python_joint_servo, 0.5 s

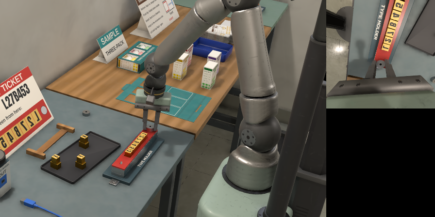R joints 23 16 12 131 -6 34 -118, 401 -78 66, 0 0 -100, 93 36 0, 24. Torso joints 462. Camera -136 1318 1006, 29 -81 -50, -92 -39 10
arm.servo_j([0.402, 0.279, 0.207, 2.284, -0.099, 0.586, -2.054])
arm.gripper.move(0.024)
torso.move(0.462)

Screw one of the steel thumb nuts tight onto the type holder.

arm.servo_j([0.209, 0.275, -0.005, 2.287, 0.003, 0.578, -1.116])
arm.gripper.move(0.000)
